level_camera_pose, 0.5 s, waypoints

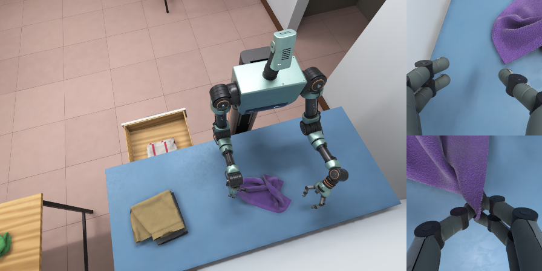R 135 1429 244, 2 99 -10, -29 -9 -95, 0, tips 0 -5 146, 12 7 146, -12 6 146. L 571 1369 182, -42 79 -45, -48 23 85, 60, tips 0 39 146, 12 -38 147, -12 -38 146. Base. Camera 2301, -3 91 40, 100 4 0
R534857311502599490471491405000t500500500i500500500m500500500 L643842295458579455452523585060t500500500i500500500m500500500 B500500500

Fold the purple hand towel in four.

R540857313503599490473491404000t500528482i500479490m500479489 L650842300459579454450523583060 B507488482
